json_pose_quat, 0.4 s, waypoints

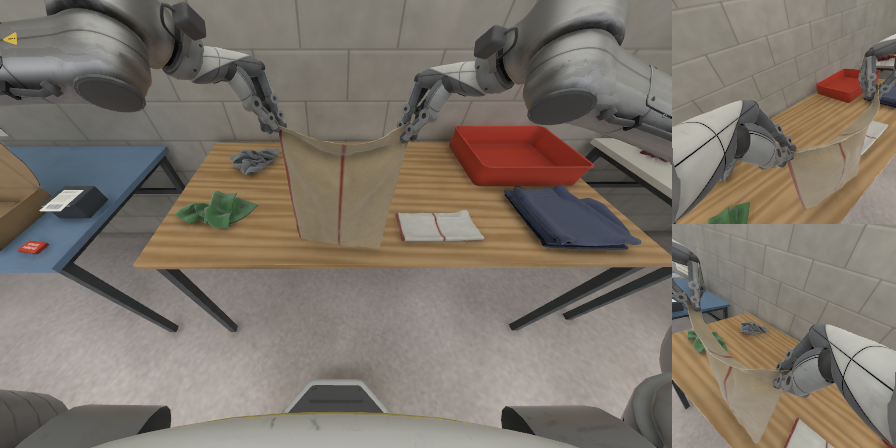R 555 -133 410, 1 37 -93, 95 29 13, 0, tips 17 44 135, 25 54 136, 8 52 136, -11 51 132. L 555 118 427, 2 -37 -93, -95 30 -13, 0, tips 18 -50 134, 27 -57 137, 5 -43 131, -11 -51 131. Base. Head 0 49. Camera 133 0 621, 66 0 -75, 0 -100 0
{"right": {"position": [0.555, -0.133, 0.410], "rotation": [0.105, -0.575, -0.796, -0.157], "gripper": 0.000, "thumb": [0.017, 0.044, 0.135], "index": [0.025, 0.054, 0.136], "middle": [0.008, 0.052, 0.136], "ring": [-0.011, 0.051, 0.132]}, "left": {"position": [0.555, 0.118, 0.427], "rotation": [0.102, 0.573, -0.798, 0.157], "gripper": 0.000, "thumb": [0.018, -0.050, 0.134], "index": [0.027, -0.057, 0.137], "middle": [0.005, -0.043, 0.131], "ring": [-0.011, -0.051, 0.131]}, "base": [0.000, 0.000, 0.000], "head": [0.001, 0.848]}

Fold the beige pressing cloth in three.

{"right": {"position": [0.542, -0.133, 0.408], "rotation": [0.124, -0.567, -0.801, -0.148], "thumb": [0.022, 0.080, 0.116], "index": [0.019, 0.032, 0.125], "middle": [0.006, 0.040, 0.130]}, "left": {"position": [0.541, 0.119, 0.425], "rotation": [0.120, 0.568, -0.801, 0.149], "thumb": [0.022, -0.082, 0.116], "index": [0.020, -0.033, 0.125], "middle": [0.005, -0.041, 0.129], "ring": [-0.011, -0.052, 0.131]}}
